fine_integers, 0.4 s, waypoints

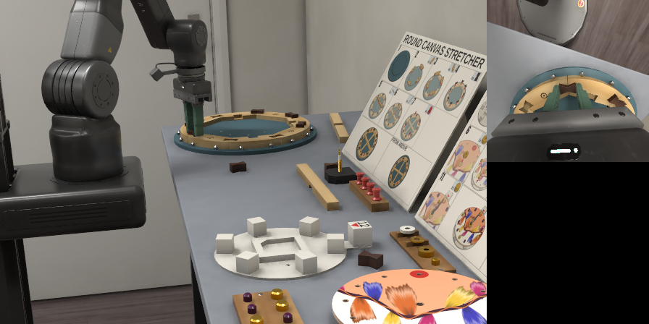R 304 222 41, 0 0 -100, -38 92 0, 31. Base. Camera 161 -1666 488, 13 95 -27, 99 -15 -5
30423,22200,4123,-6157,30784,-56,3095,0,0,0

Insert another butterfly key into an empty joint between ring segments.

30451,22175,3991,-6143,30783,-61,4595,-10,-4,-3
